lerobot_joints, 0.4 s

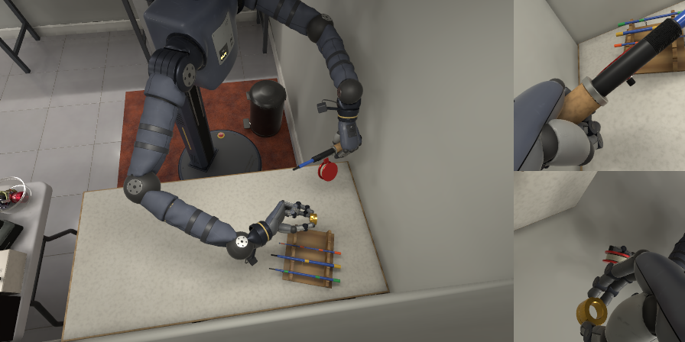R joints 6 66 -10 81 -31 58 -21, 563 -415 234, 94 34 5, -30 88 -38, 25, tips 16 25 124, 24 65 125, 6 65 125, -10 43 56, -22 42 51. L joints 75 2 -77 67 71 -59 19, 579 -151 195, -17 -10 -98, -68 73 5, 0, tips 14 -60 112, 21 -41 67, 4 -39 65, -10 -35 63, -20 -30 57. Torso joints 750. Base. Camera 495 -699 1032, -15 42 -90, 93 36 2
{"right_j1.pos": 6.0, "right_j2.pos": 66.4, "right_j3.pos": -9.9, "right_j4.pos": 81.1, "right_j5.pos": -31.4, "right_j6.pos": 58.2, "right_j7.pos": -20.9, "right_grip.pos": 26, "right_thumb_x.pos": 15.6, "right_thumb_y.pos": 25.3, "right_thumb_z.pos": 124.3, "right_index_x.pos": 23.8, "right_index_y.pos": 64.9, "right_index_z.pos": 125.2, "right_middle_x.pos": 5.6, "right_middle_y.pos": 65.4, "right_middle_z.pos": 125.2, "right_ring_x.pos": -10.0, "right_ring_y.pos": 42.7, "right_ring_z.pos": 56.0, "right_little_x.pos": -21.7, "right_little_y.pos": 41.6, "right_little_z.pos": 50.8, "left_j1.pos": 74.6, "left_j2.pos": 2.4, "left_j3.pos": -77.3, "left_j4.pos": 67.0, "left_j5.pos": 71.1, "left_j6.pos": -58.9, "left_j7.pos": 19.2, "left_grip.pos": 0, "left_thumb_x.pos": 13.8, "left_thumb_y.pos": -60.2, "left_thumb_z.pos": 111.8, "left_index_x.pos": 21.2, "left_index_y.pos": -40.7, "left_index_z.pos": 66.6, "left_middle_x.pos": 4.4, "left_middle_y.pos": -38.6, "left_middle_z.pos": 65.4, "left_ring_x.pos": -10.3, "left_ring_y.pos": -34.7, "left_ring_z.pos": 62.7, "left_little_x.pos": -19.5, "left_little_y.pos": -30.0, "left_little_z.pos": 57.1, "t1.pos": 750.0, "forward.pos": 0.0, "left.pos": 0.0, "turn_left.pos": 0.0}

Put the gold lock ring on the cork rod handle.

{"right_j1.pos": 0.8, "right_j2.pos": 75.9, "right_j3.pos": -7.5, "right_j4.pos": 88.5, "right_j5.pos": -35.7, "right_j6.pos": 66.0, "right_j7.pos": -29.3, "right_grip.pos": 11, "right_thumb_x.pos": 16.4, "right_thumb_y.pos": 37.0, "right_thumb_z.pos": 121.4, "right_index_x.pos": 23.0, "right_index_y.pos": 60.3, "right_index_z.pos": 124.1, "right_middle_x.pos": 6.4, "right_middle_y.pos": 59.2, "right_middle_z.pos": 123.5, "right_ring_x.pos": -10.2, "right_ring_y.pos": 42.9, "right_ring_z.pos": 55.9, "right_little_x.pos": -21.2, "right_little_y.pos": 41.2, "right_little_z.pos": 51.1, "left_j1.pos": 75.7, "left_j2.pos": 0.3, "left_j3.pos": -78.0, "left_j4.pos": 64.4, "left_j5.pos": 70.8, "left_j6.pos": -60.2, "left_j7.pos": 18.5, "left_grip.pos": 0, "left_thumb_x.pos": 15.9, "left_thumb_y.pos": -74.5, "left_thumb_z.pos": 102.4, "left_index_x.pos": 21.5, "left_index_y.pos": -43.8, "left_index_z.pos": 63.8, "left_middle_x.pos": 3.9, "left_middle_y.pos": -41.1, "left_middle_z.pos": 58.8, "left_ring_x.pos": -11.2, "left_ring_y.pos": -37.9, "left_ring_z.pos": 59.1, "left_little_x.pos": -17.8, "left_little_y.pos": -30.0, "left_little_z.pos": 54.3, "t1.pos": 750.1, "forward.pos": 0.0, "left.pos": 0.0, "turn_left.pos": 0.0}
